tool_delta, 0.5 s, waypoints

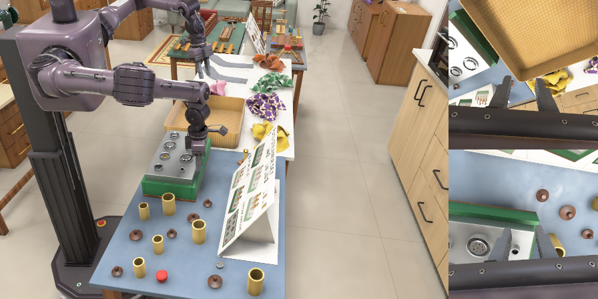R -70 780 1001, 0 100 0, 9 0 -100, 36. L -67 630 1450, 20 96 -17, 65 0 76, 36. Base. Camera 937, 2 58 81, 100 -3 0

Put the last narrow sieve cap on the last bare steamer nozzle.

R532690507500500439500 L499499500500500500500 B500500500
